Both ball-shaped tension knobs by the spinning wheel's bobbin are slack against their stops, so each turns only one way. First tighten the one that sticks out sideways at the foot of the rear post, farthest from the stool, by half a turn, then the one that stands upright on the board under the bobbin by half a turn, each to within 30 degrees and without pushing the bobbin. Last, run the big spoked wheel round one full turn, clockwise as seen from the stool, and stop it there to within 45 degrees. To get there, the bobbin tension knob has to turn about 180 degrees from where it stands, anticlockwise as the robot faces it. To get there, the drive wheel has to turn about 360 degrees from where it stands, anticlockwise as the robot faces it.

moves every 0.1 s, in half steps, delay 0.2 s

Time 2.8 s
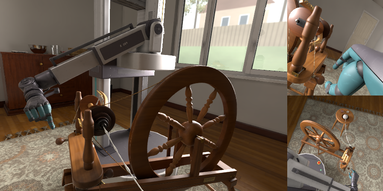C513 R421568386551582473539450423020t515520622i516574623m506536587r491532578l481532570e401532430

hold
hold
R502500501
hold
hold
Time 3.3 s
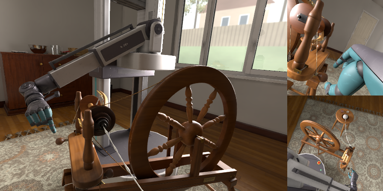C513 R422569385552581473538450422022t515519622i516576623m506536587r491532578l481532571e401533429

R503502499
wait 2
R503504499i499500500
R510516494t500502500i500497500m500500499l501500500
R518528487t500507499i500492499m500499497r500499498l501500498
R522532484t500502500i500498500m501500500r500499500l501500500
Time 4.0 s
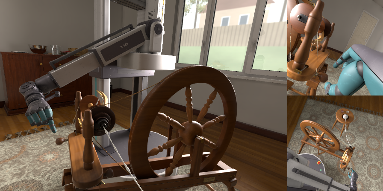C513 R422570385552581473538450422022t515519622i515576623m506536587r491532578l481532571e402534429

R521532486m500500501
R519530490t500499500i500501500m500500501r500500501
R515524492i500501500
R510514494
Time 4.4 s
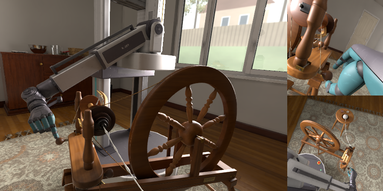C513 R426576382552581473538450422018t515522622i515573623m506536587r491531578l482532570e405540426

hold
hold
hold
Rt500502501i500497500
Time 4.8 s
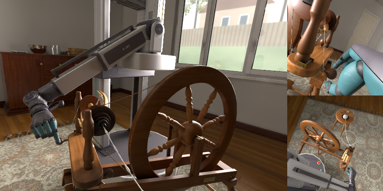C513 R428579381552581473538450422017t515522621i515573623m506536587r491531578l482532570e406541426

Rt500506499i500494499r500500499
Rt500500501i500499500
Rt500502500i500498500
Rt501510498i501491499m500499498r500500497l501500498
Rt500501500i500501500m500501500r499500500l500501501
Rt499502500i499500500m500501501
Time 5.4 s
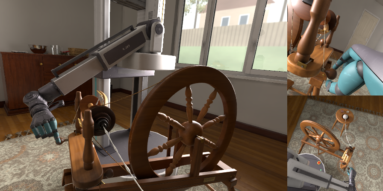C513 R428579381552581473538450422013t515525622i515570623m506536587r492531578l482532570e406541426

Rt500506499i500496500m500500501l500500501
Rt502520493i503480495m500498496r501499496l501499497
Rt504531486i506468489l502499496
Rt504532484i505468487m500498496
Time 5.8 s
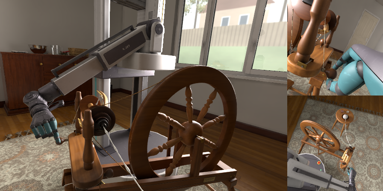C513 R428579381552581473538450422007t515529622i515566623m506536587r491531578l481532570e406541426

Rt504532484i506468487m500498496r500499496l502500496
R503500499504500502500m500498496r500499496l502500496
R504500497511500506500m500499496r500499496
R505498496519500510500m501499496r500499496l501499496
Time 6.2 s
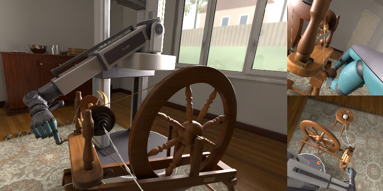C513 R428579381552581473538450422003t515531621i516564622m506534581r492530573l483531565e406541426

R505498496528500515500m501499496r500499496l500499496
R506498494532500517500t505533484m500499496r500499496
R506500494534500518500i506470488m500499496r500499496l500500497
R503500495534500518500
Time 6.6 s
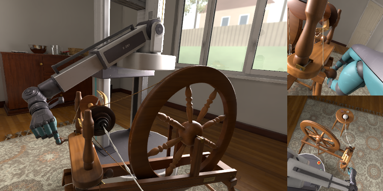C513 R428579381545588487541466415002t514530621i516563622m507532576r492529569l483530560e409533421

R505500496530500516500t506534483m500500497r500500497
R504500497520500513500
hold
Rm500500497r500501498l501501500
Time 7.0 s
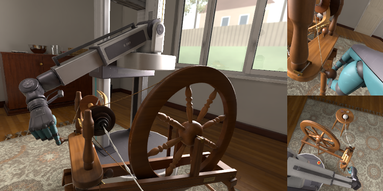C513 R428579381535593507543490410003t514529622i516562622m507532573r492528566l483530557e413526414

hold
hold
R504500497509498505500
R504500497518498509500
R505500496527500514500t507535482r499500498
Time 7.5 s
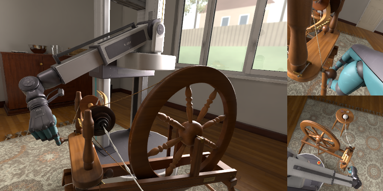C513 R428579381533594509544493410003t514530622i516562622m507532570r493529565l483531557e413525413

R506502494534500518500
R506502492538500518500
R506502492540500519500
R506502492539500521500
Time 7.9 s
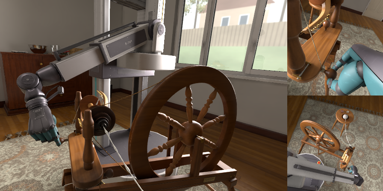C513 R428579381524593528544515411003t514529622i516562622m507532570r492529564l483531557e417520404

R506502492539500521500
R506502492537500520500
R506504492537498520500
R508504493537498520500
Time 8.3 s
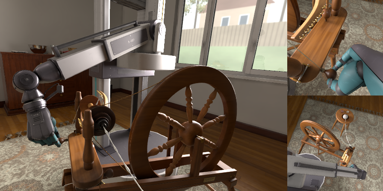C513 R428579380513584553539545420003t514529622i516562622m507532570r492529564l483531557e423518391

R506504492539500521500
R506504492540500519500
R508506493538500518500t508535482i505472489
R508506493537500520500
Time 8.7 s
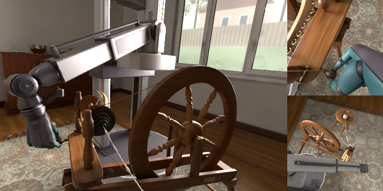C513 R428579380502568574531569435003t514529622i516562622m507532570r492529564l483531557e429520378

R507506495539500521500
R507506495540500519500
R507506495538500518500
R507506495533498515500
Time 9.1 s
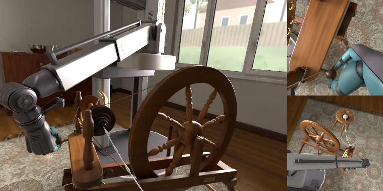C513 R428579380495545589520588457003t514530622i516562622m507532570r492529564l483531557e434526365

R507506495526498511500
R506504497514500507500
Rt509535482
hold
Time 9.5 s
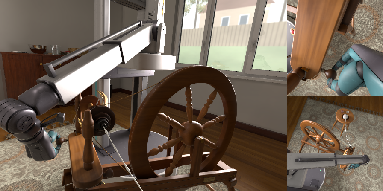C513 R428579380491526596512596476003t514529622i516562622m507532570r492529564l483531557e437532358

hold
Rt505519493i502485496r500500499
Rt499500500i499500500r500500499l500500499
Rt500499500i500501500r499500500l499500500
Rr499500500l500500501
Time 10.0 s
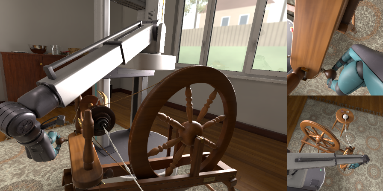C513 R428579380491525596511596476004t513529622i516563622m507532570r492529564l483531556e437532358

Rt501500500i501500500r500500501l501500501
Rt501500499i500501500r501500500l501500500
Rt501497499i500504500
Rt501497499i500504500r500500499
Ri500503500
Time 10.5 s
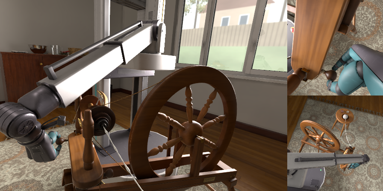C513 R429579380491524597511597477007t513526622i516565622m507532570r492529565l483531557e437532357

Rt501498500i500502500m500501507r499500503l500501504
R502500501496500498500t501495500i499507500m500501506r499501506l500500508
R502498501488500493500m499502512l499500510
R500496500475500487500t500497501m499502507l500500506
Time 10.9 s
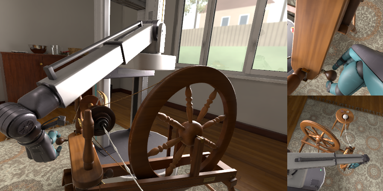C513 R429579380491525596511597477012t514523621i516569622m507532573r492529566l483532558e437532358

R499494502463500480500r500501503l500500506
R500494504453500478500m500501503r500501503
R499492506450500476500m500501503r500501503l500501506
R497494505450500476500m500501503r500501503l500501502
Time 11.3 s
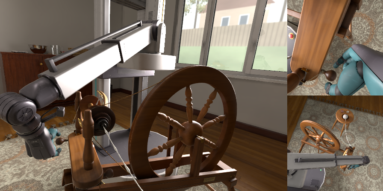C513 R429579380494545589522588457021t515519622i515575622m506534581r492530573l482531566e433524368

R496496507450500476500m500501503r500501503l500501502
R498496508452502475500m500501503l500501502
R498496508452502475500m500501503
R496498507450500476500
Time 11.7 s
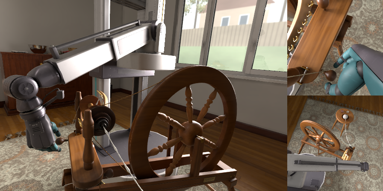C513 R429579380505575566535561429021t514519622i515575622m506535585r492531577l482532569e426518386

R495498509450500476500
R495500509451500477500
R495502509452500475500
R497502510450500474500
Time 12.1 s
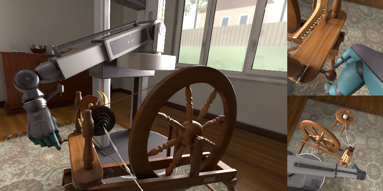C513 R428578380520591535543524413021t514519622i515575622m506536587r492532578l481532571e418520404

R497502510452500475500
R497504510452500475500
R496506507452500475500
R496506507456500477500t501503500i500498501
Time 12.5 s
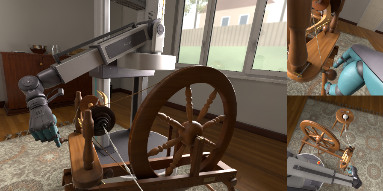C513 R428578381537593502544484412021t514519622i515575622m506536587r492532578l481532571e411529418

R499506506465500481500t501505499i500497500m500500499r500499499l501500500
R501504503477500488500t501512497i501490499m500499497r500499496l501500498
Rt500501500i500499500m500501500r500500499l501500500
R502502501498500499500
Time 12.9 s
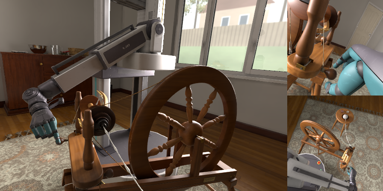C513 R428579381550583475539452421017t515523622i515573623m506536586r492531578l482532570e406541426

Rt499494501m500501502r500500501
Rt500497500
Rt500499500
hold
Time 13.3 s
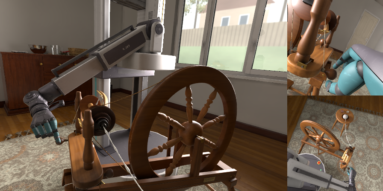C513 R428578381551581473538450422017t515522622i515573623m506537587r492532578l482532570e406541426

R502504496
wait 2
R502502501
hold
Rt500502500i500497500
Rt500504499i500494499m500500499
R500500500t501510498i501488499m500499497r500499497l501500498
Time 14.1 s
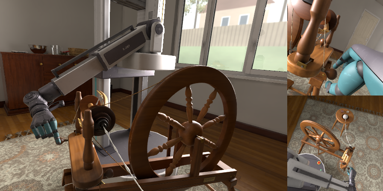C513 R428579381551581473538450422018t515522622i515573623m506537587r492531578l482532570e406541426

Rt500502500i500496500m500499500r499500500l500500501
Rt500502501i500499500m500500501
R502502501t500504499i500497499m500500501l500501501
Rt501517495i502483496m500499497r500499496l501500498
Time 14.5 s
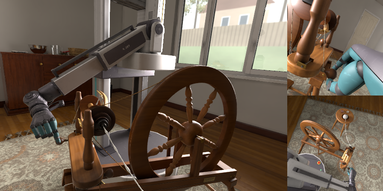C513 R428579381551581473538450422009t515527622i516566623m506536586r491531578l482532570e406541426

Rt503528489i504472491m500498496l502499496
R501502498502500501500t503524490i504474491m500498496l502499496
R503500499509500505500t503525489i503472490m500498496r500499496l502500496
R504498497516500508500t504528487i496471488m500498496r500499496l502500496
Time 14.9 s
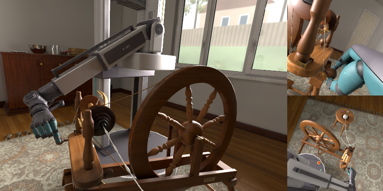C513 R428579381551582473538451422003t515530621i525562623m506534583r491530575l482531567e406541426

R503498495527500514500t506531485i493470486m500499496r500499496l501500496
R500498491534500518500t509531485m500499496r500499496l501499496
R497500489539502521500t512532484i503470487m500499496r500499496l501499496
R497500489539502521500t513533483i503471487m500499496r500499496
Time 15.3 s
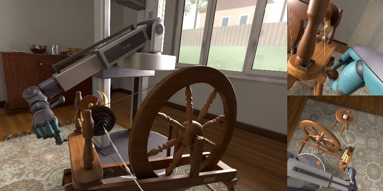C513 R429579382544589489542469415002t510529621i519560622m506533578r491529571l483531562e409533421

R497500489538502522500m501499496r500499496l500500498
R497500489540502523500t514534483i504472488m501500496r500500496l500501498
R497500489541502521500
R497502489541502521500
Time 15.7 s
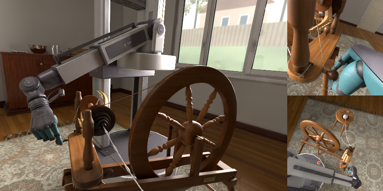C513 R429579381531594516545500411002t510529621i518560622m507532574r492528567l483530558e415524411

R497502489540502523500t515534482m500501498r500500497
R497502489540502523500
R497502489540502523500
R498502490540500523500
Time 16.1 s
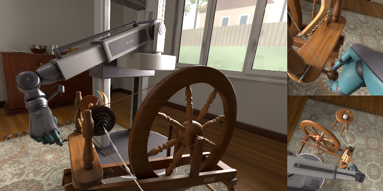C513 R429579381518589542542532415003t511529622i518560622m507533571r492528565l483531557e421519399

R499502488538500522500
R499504488539502521500t516534482m500500499r500501498
R499504488541502521500
R498504490540500523500
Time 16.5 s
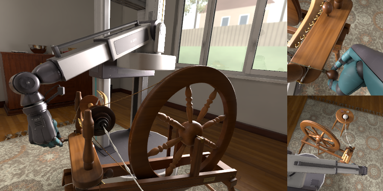C513 R429579381506575566536560429003t512529621i518561622m507533570r492528565l483531557e426518385

R498506490540500523500
R498506490540502523500
R498504490533502519500
R498504490524500515500t512526489i502477491
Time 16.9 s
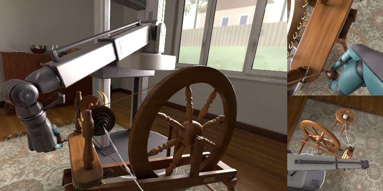C513 R429579381497553585526582450003t513529622i518561622m507533570r492529564l483531556e432523371

R497502492513500509500t505509497i500492498r500500499
Rt499500500i499500500r500499500l500500501
Rt499499500i499501500r499500500l499500500
Ri499500500r500500499l501500500
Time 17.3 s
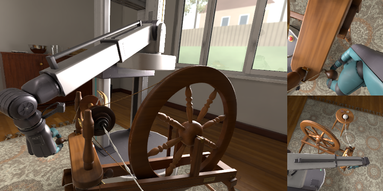C513 R429579380494543590521589459005t514527622i519562623m507533570r492529565l483531557e434526366

Rt500500499i500500499r500501500l501500500
Rt500498499i500502500l501500500
Rt500495499i499506500m500500505r500500503l500500502
Rt501496500i498509500m499501510r499501507l499500506
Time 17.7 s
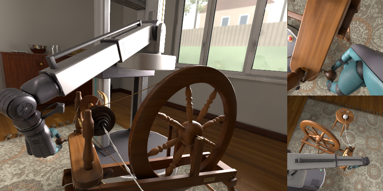C513 R429579380494543590520589459008t513526622i518565623m507533570r492529565l483531556e434526365

Rt501499501i497507500m499501511l499501510
R502500496t501499501i498506500m499502510l500500506
R502494483499502497500t501498500i499505500m500501503r500501503l500501504
R500490466496506491500i500503500m500501503r500501503l500501502
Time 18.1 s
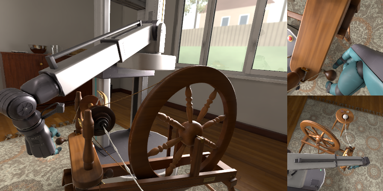C513 R429579379494543590520589459016t514522622i516573623m507534581r491530572l482531564e434526365

R495494463489512478500i500501500m500501503r500501503l500501502
R486500470481520467500i499499500r500501503l500501502
R482502479477524463500m500501503r500500503l500500505
R481502488474526464500m500501502
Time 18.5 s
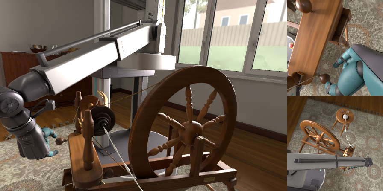C513 R428578373508550586529582450020t515520622i515576623m507535585r491531576l482532566e424524362

R485498490468528467500
R489494487466528471500
R490490488465526472500
R490488488465524472500m500501500
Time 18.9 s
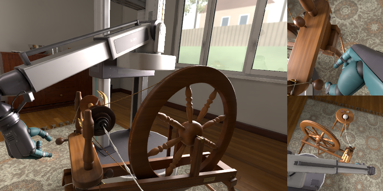C513 R425578369537562569535560428020t515520621i515575623m507536587r491531578l482532570e409524372

R489486494465522468500
R488486498464518465500
R483484502464512465500
R482484504463508467500
